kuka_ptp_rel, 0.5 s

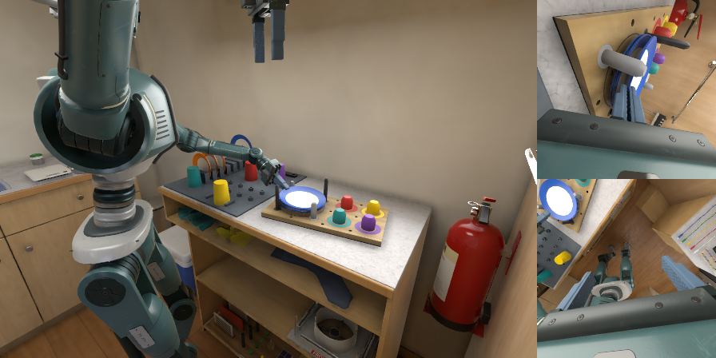R joints 157 39 -121 94 -40 105 -133, 360 -209 1374, 0 0 -100, 0 -100 0, 110. L joints 32 44 -46 77 115 -43 14, 544 184 904, 39 -79 -47, 22 -42 88, 3. Torso joints 488. Base. Camera 200 -749 1341, 26 89 -37, 96 -29 -2

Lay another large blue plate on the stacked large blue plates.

L: PTP_REL {A1 -2.77, A2 4.36, A3 2.94, A4 2.93, A5 2.58, A6 -1.70, A7 -1.28}
L: GRIP(10.3)
